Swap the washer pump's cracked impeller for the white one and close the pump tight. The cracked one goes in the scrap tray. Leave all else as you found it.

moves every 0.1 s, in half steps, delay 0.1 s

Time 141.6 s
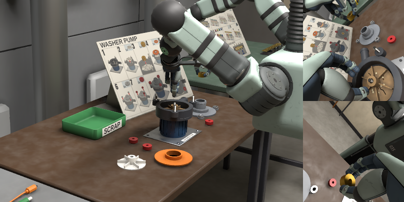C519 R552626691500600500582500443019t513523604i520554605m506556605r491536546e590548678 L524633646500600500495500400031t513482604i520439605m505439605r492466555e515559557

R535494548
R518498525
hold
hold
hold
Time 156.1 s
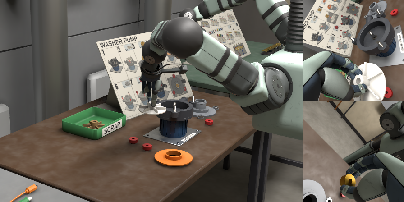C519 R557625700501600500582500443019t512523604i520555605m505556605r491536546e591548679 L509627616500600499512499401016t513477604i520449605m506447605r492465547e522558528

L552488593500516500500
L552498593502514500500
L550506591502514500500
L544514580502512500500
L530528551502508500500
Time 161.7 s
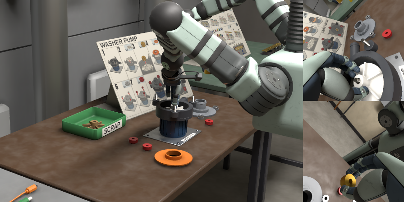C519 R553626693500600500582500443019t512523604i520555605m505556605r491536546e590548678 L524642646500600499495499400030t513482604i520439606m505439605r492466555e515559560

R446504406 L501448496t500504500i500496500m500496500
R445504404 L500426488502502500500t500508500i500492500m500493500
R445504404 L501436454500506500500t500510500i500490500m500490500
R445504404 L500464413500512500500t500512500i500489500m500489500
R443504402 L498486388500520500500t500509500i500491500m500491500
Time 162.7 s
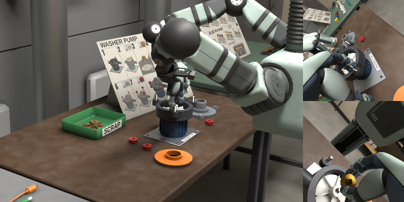C519 R525632645501600500582499443019t512523604i520555605m505556604r491536546e571563668 L523634608500600500463500407061t512497605i520424606m505424606r492466556e522566520

R499530496 L502590436500536500500
L503592446498530500500
R504500503 L503580458498522500500
R504498503502500500500 L503560470500514502500
L503532484500508502500
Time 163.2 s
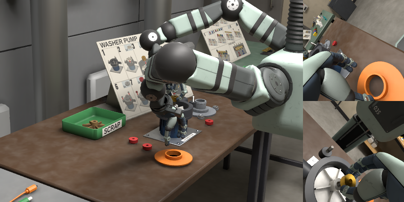C519 R524636645501600500582500443019t512523604i520555605m505556604r491536546e570564667 L523655595501600500442501419061t512497605i520424606m505424606r492466556e519576515

R504498501
L502500500
hold
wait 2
R504498501 L502498502
R506498503
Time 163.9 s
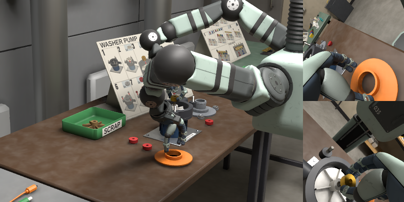C519 R524636644501600500582500443019t512523604i520555605m505556604r491536546e570564667 L523657594500600500441500419061t512497605i520424606m505424606r492466556e518576516

hold
hold
hold
R501506504 L504514503
R503514507498500502500 L506528503t500498500m500502500
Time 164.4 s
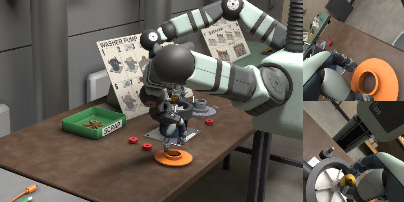C519 R524636645501600500582500443019t512523604i520555605m505556604r491536546e570564667 L523657594500600500441500419061t512497605i520424606m505424606r492466556e518577516

R503516505 L504530503t500495500i500503500m500505500
R504512503500508502500 L502526502
R504506501502548500500 L504514501t500495500m500505500
R506500501500594500500 L504504499500498500500t500496500i500503500m500505500
R506500499500618502500t502512497m499492498 Lt500496500i500503500m500505500
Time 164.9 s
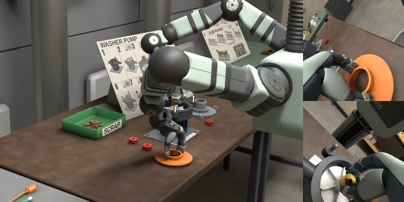C519 R524639645500600500567500426019t512523604i520555605m505557604r491536546e574562674 L523664594500600500441500419052t513492605i520427606m505429606r492466556e516578518

R506500499500622502500e571468576 Lt500501500i500503500m500500499
R504500499500622500500 Li500504500
R504500499500622500500
R505500497500624500500 Li500504500
R505500497500622500500 Li500504500
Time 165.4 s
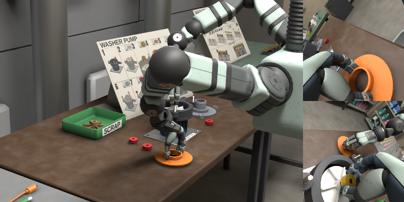C519 R525639645500600500464500407019t512524604i520555605m504557605r491536546e592553688 L523664595500600500441500419050t512493605i520431606m505430605r492466556e516578518

R502500498502622500500 Lt500497500i500501499m500501500
R502502498502622500500 Lt501490499i499503499m500504500r500500498
R502502498502620500500e485474443 Lt501484498i499505499m500506499
R502502500502618502500e457500451 Li499507499m500506499r500500497
R502502502502614502500e440508432 L502498502t501485498i499509499m500508499
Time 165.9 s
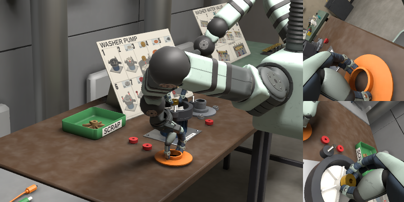C519 R524639644500600499400500491019t512524604i520555605m504557605r491536546e593546678 L523664594500600500441500419046t513490604i520432605m505431605r492466554e516578518

R502500502502614500500 Li499510499r500500498
R500500500502618500500 Lr500500498
R500500500502620500500t501511497m500493498e442522379 Lr500500498
R502500500502586502500t500505499i500498500m500497499
Rt501500500i500501500m500500499 Lt500485499r500500498
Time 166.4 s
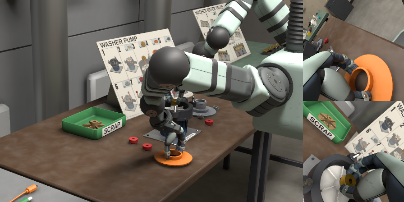C519 R524639644500600500441501581019t513524604i520555605m504557605r491536546e579548651 L523664594500600500441500419045t513490604i520433605m505432605r492466551e516578519

R506500503500474500500t501499500m500501500
R507498505500418498500i500501500
R507498505498388498500t500499500i500501500m500501500 Li500508499r500499498
R506498503498384500500t499499500i500502500m500502500
R504500501498384500500t499496500i500504500m500504500e557502610
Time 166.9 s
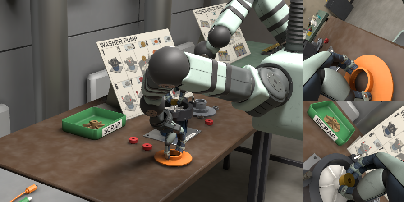C519 R525639645501600500409501542024t514521604i520558605m504558605r491536546e588546670 L523663595500600500441500419046t512491605i520433605m505432605r492465548e516578519

R504500499498384500500e554500578
R503496496498382502500 Lt501484498r499499499
R500494498498378502500r500499503
R500498502498378502500m501501500r501498505
R499498504498378500500r500498506
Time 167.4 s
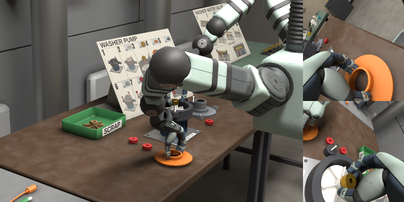C519 R525639645501600501413501450031t513518604i520561605m504562605r491536547e596549686 L523663594500600500441500419045t512491605i521433605m505432605r491464547e516578518

R500498500498378500500r500498506
R502498498498380500500t499499500r500499504
R502498500498378500500t499503500i500496500m500496500r500500503
R502498500500380500500t500505500i500495500m500495500
R504498501500406500500i500495500m500495500
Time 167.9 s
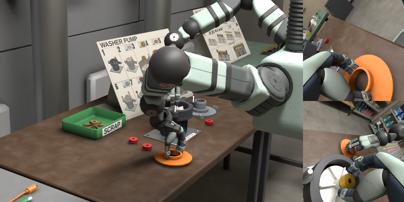C519 R524638645500600500517500401029t512518604i520560605m505561605r491534555e580560681 L523664595500600500441500419045t512491605i521433605m505432605r491464547e516578518

R504498499500454498500t500504500i500494500m500495500
R506500501500514500500t500504500i500494500m500495500
R506500503500572500500t500499500i499499500m500494500
R506500503500608500500t500505499i499498499m500498499
R504500503500622500500t502511497i499496498m500495497r500500498
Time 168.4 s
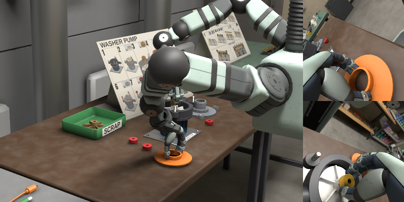C519 R524639645500600500525500403022t512521605i521555606m505556606r491534555e580559681 L523664594500600500441500419045t512491605i521433605m505432605r491464547e516578518

R502500500500622500500t502515496i499493498m499493496
R502500500500622500500r500500497
R504498501502622502500m500492497e541468498 Lt502484498
R504498503502622502500r500500498
R504500503502618500500r500500498
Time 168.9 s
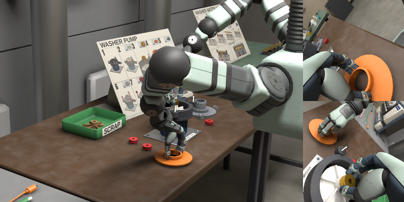C519 R524639645500600500418500443020t513523604i520555605m505557605r491534552e596549686 L523664595500600500441500419045t512491605i521433605m505432605r491464547e516578518

R504500503502616500500t501512497r500500498e472476435
R504500503502616500500e449502439
R504498503502616502500r500500498e437504411
R504498503502616502500
R504498503502618502500
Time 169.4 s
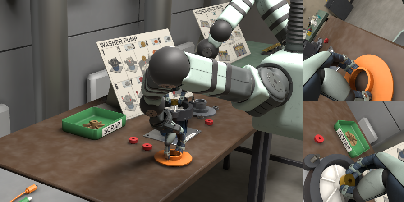C519 R524639645500600499406501533020t514523604i521555605m506557605r491534550e588546671 L523664595500600500441500419045t513491605i521433605m505432605r491464547e516578518

R504498501502602502500t500508498i499496499m499495499
R506498501502558500500t500501500i500499500m500499500r500500501
R506498503500502500500t500499500i500501500m500501500
R506498503500438500500i500501500
R506498503498396500500t500499500i500501500m500501500
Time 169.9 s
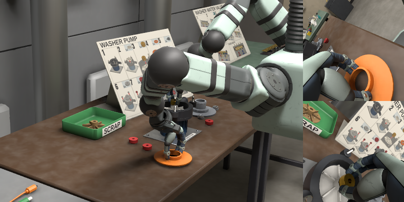C519 R524639644500600500440500580023t514521605i521556606m506558606r491534550e582547655 L523664594500600500441500419045t513491605i521433605m505432605r491464547e516578519

R504500501498382498500i500501500m500502500
R502500500498380500500t500496500i500504500m500504500e556500616
R502500498498382500500t499496500i499506499r500500502e560494581
R502496498498382502500r500500504e547500558
R503494496498378502500i499502500r500500504
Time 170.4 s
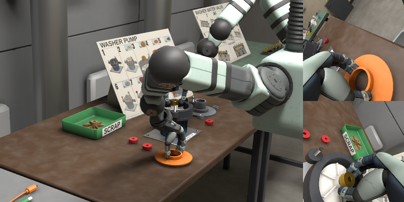C519 R525639645501600500401501489031t513518604i520562605m506561606r491534551e595545678 L523664595500600500441500419045t513491605i521433605m505432605r491464547e516578518

R500494498496374501500r500500503
R500498502496376501500i500499500r500500502
R499498504498376502500
R502498500498378502500
R502498498498378500500
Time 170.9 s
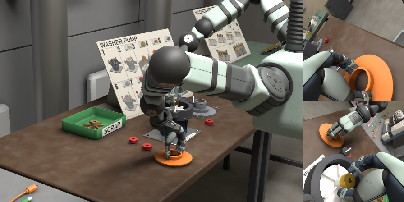C519 R524639646500600500467500406032t513517604i520562605m506562606r491534555e588555686 L523664595500600500441500419045t513491605i521433605m505432605r491464547e516578518

R502500500500378500500
R502500500500378500500t500502500i500498500m500497500
R504498501500378500500t500505500i500496500m500494500
R504498499500390498500i500496500
R504498501500432498500t500505500i500496500m500494500
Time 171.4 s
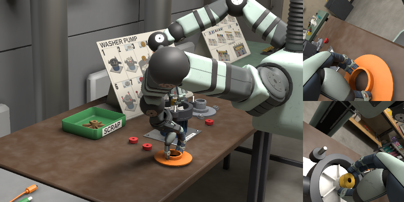C519 R524639645499600500561500421029t513518604i520561605m506559606r491534555e573562673 L523664595500600500441500419045t513491605i521433605m505432605r491464547e516578518

R504500501500474498500t500504500i500496500
Rt499499500i500496500m500500499
Ri500495500
R504500503500514500500t500505499i500499500m500496499 L502494500
R504500501500556502500t501512497i499498499m499493498r500500498 L500478500
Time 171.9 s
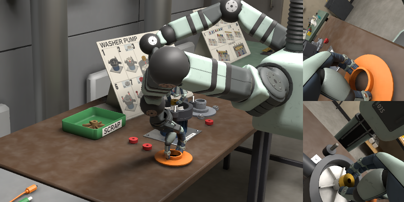C519 R524639645500600500582500443024t512520605i520555606m506557605r491534555e569565667 L523663595500600500441500419045t513491605i521433605m505432605r491464547e516578518

R504498503500598502500t501512497i499497498m499493498 L494460499500496500500
R506498503500620500500i499495499r500500497 L474440498500488502500e521494473
R506498501500622500500i499495499m500493498 L455428493500480502500
R504498501500622500500t502510498i499495499m500491497r500500498e575466561 L437424488500470500500
R504498501500624502500t502512497i499495498r500500498 L431426487500464500500
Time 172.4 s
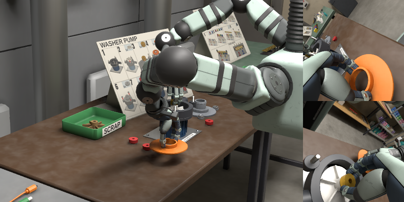C519 R524639645500600500505500400020t512523604i520555605m505556606r491534552e585556684 L516650593500600500450500413045t513491605i521433605m505432605r491464547e522577511

R504498501502624502500t502513496i499494498m500490496r500500498 L429428487498460500500
R504498501502622500500r500500498 L431428487498458500500
R504498503500624500500r500501498 L433428487500460500500e507498495
R504498503500624502500t501513497r500501498e510460451 L437434490500466502500e502496500
R506500503502620500500e487476445 L451450492500474502500
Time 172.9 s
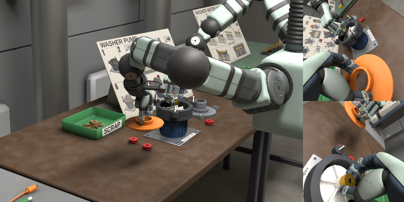C519 R524639645500600499412500452020t513523604i520555605m506556606r491535549e596546682 L497631590501600501484501401045t513491605i521433605m505432605r491464547e525576508

R506500503502618500500e458500449 L466462495498484502500
R504498503502616502500r500501498e438510433 L484480497498492500500
R504498503502618502500
R504498503504620501500e439508375 L504498501
R504498501504618501500t499509498i500496499m499493498
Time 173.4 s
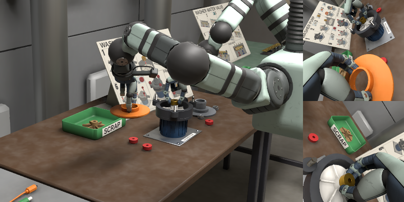C519 R524639645500600499416501554020t514523604i520555605m506555605r491536547e583546660 L491625588501600500495500400045t513491605i521433605m505432605r491464547e526573509

R504498501502580502500t500504499i500499500m500498499
R506498503500528502500t500500499i500501500m500501500r500500501
R505498505500460500500t501500500
R506498503500408498500t501500500i500501500m500501500
R506500503500386500500t499500500i500501500
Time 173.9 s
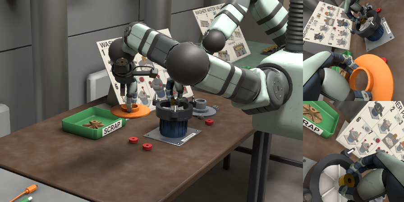C519 R525639645500600500432500573023t514520605i520557605m506557606r491536547e583546659 L491625588500600500495500400045t513491605i521433605m505432605r491464547e526573509

R504500501498380500500t499498500i500503500m500503500e555498622
R502500498498382500500t499495500i500505500m500505500r500499502e560496595
R503498496498382500500i499505500r500499504e555494563 Li498508500m500508498
R503496496498380500500r500499504e535514560
R502496498498376500500t500499500i500501500r500499505
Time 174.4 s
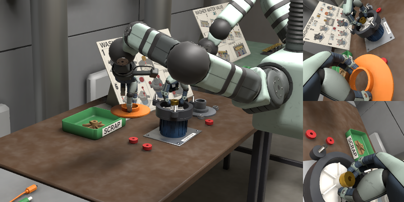C519 R525639645501600501403501477033t513517605i520563605m506562606r491535550e596546681 L491625589500600500495500400045t513491605i520433606m505432605r491464547e526574509

R500498502496374501500i500499500r500499504
R499498504496374501500r500499503
R502498502498376500500
R502498498500378500500i500499500r500500501
R502498498498378500500
